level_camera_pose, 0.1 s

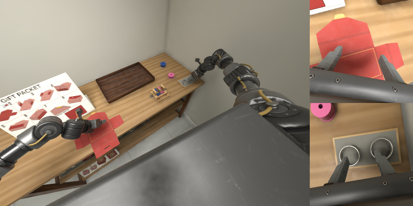R 321 631 693, -26 91 33, 80 1 60, 58. L -375 630 271, -4 85 53, 99 -4 13, 84. Base. Camera 695, 0 83 56, 100 0 0
R580658423474591533580501560058 L406658318496585553599496513084 B500500500

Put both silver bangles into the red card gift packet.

R581658424475591534580500560055 L406661314488588545596498528081
